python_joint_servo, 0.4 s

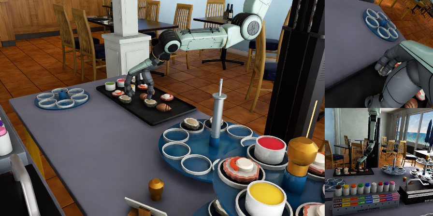R joints -5 16 73 -29 -65 53, 674 -28 72, 0 0 -100, 74 -67 0, 66, tips 20 14 149, 31 98 150, 8 99 150, -13 49 79. Torso joints 826. Base. Camera 903 1034 517, -27 -86 -43, -96 29 1
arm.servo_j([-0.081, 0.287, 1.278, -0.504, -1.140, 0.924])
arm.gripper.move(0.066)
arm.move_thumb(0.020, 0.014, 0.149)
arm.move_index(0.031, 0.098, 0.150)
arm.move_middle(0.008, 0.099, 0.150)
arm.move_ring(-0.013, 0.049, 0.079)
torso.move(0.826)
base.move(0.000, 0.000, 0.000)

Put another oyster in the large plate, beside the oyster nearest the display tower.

arm.servo_j([0.001, 0.193, 1.419, -0.297, -1.028, 0.499])
arm.move_thumb(0.020, 0.013, 0.148)
arm.move_index(0.031, 0.099, 0.150)
arm.move_ring(-0.013, 0.049, 0.080)
